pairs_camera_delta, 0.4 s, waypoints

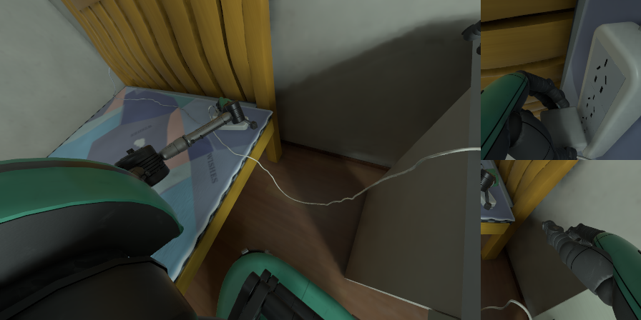R 268 -64 132, 23 33 91, -28 -88 39, 23, tips 68 88 86, 31 122 114, 5 130 121, -20 123 115, -44 104 100. L -91 -207 761, -56 23 80, -22 89 -41, 47, tips 10 -13 124, 25 -74 125, 6 -76 125, -10 -43 56, -22 -42 51. Base. Head 39 35. Camera 1009, -29 -51 -81

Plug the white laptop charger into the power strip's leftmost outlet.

R: position x=-1 y=+0 z=+1 rotation rx=-0.5 ry=+0.0 rz=+0.0 thumb thumb_x=+0 thumb_y=+0 thumb_z=+0 index index_x=+1 index_y=+0 index_z=+1 middle middle_x=+0 middle_y=+0 middle_z=+0 ring ring_x=+0 ring_y=+0 ring_z=+0 little little_x=+0 little_y=-1 little_z=+0 | L: position x=+0 y=+0 z=+0 rotation rx=-0.9 ry=-0.2 rz=+0.6 grip=+6 thumb thumb_x=+0 thumb_y=+4 thumb_z=+0 index index_x=+0 index_y=-4 index_z=+0 middle middle_x=+1 middle_y=-3 middle_z=+0 ring ring_x=+0 ring_y=+0 ring_z=+0 little little_x=+0 little_y=+0 little_z=+0 | base forward=+0 left=+0 turn_left=+0.0
